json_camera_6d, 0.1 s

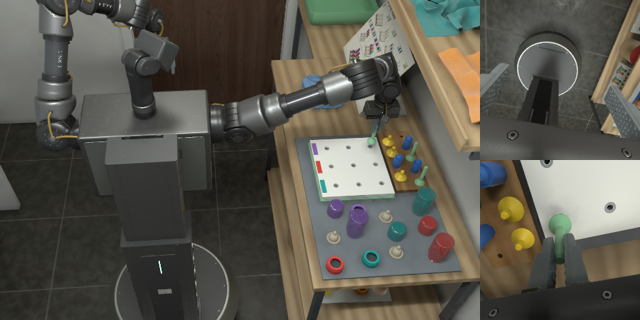R 478 -110 1847, -1 64 77, -100 5 -6, 11. L -288 -305 1783, -2 65 76, 100 -5 7, 110. Base. Camera 1458, 2 -64 -76
{"right": {"position": [0.478, -0.110, 1.847], "rotation": [0.077, 0.764, -0.640, -0.997, 0.049, -0.061], "gripper": 0.011}, "left": {"position": [-0.288, -0.305, 1.783], "rotation": [-0.087, -0.762, 0.642, 0.996, -0.053, 0.072], "gripper": 0.110}, "base": [0.000, 0.000, 0.000]}

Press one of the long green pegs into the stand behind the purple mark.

{"right": {"position": [0.477, -0.107, 1.850], "rotation": [0.077, 0.764, -0.641, -0.997, 0.048, -0.062], "gripper": 0.000}, "left": {"position": [-0.288, -0.305, 1.784], "rotation": [-0.087, -0.762, 0.641, 0.996, -0.052, 0.073], "gripper": 0.110}, "base": [0.000, 0.000, 0.000]}
